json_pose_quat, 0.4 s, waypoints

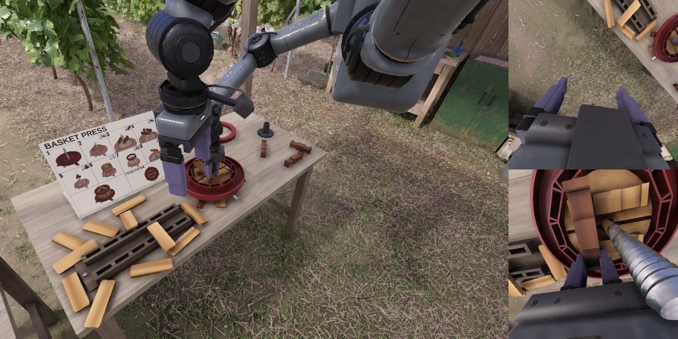R 457 -20 901, 0 0 -100, -50 -87 0, 27. L 323 425 1305, 0 0 -100, 0 -100 0, 94. Base. Camera 156 756 1610, 13 -76 -63, -97 -23 8
{"right": {"position": [0.457, -0.020, 0.901], "rotation": [0.002, 0.966, -0.259, -0.001], "gripper": 0.027}, "left": {"position": [0.323, 0.425, 1.305], "rotation": [0.000, 1.000, 0.000, 0.000], "gripper": 0.094}, "base": [0.000, 0.000, 0.000]}

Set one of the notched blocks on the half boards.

{"right": {"position": [0.456, -0.019, 0.887], "rotation": [0.002, 0.965, -0.261, 0.003], "gripper": 0.000}, "left": {"position": [0.324, 0.425, 1.305]}}
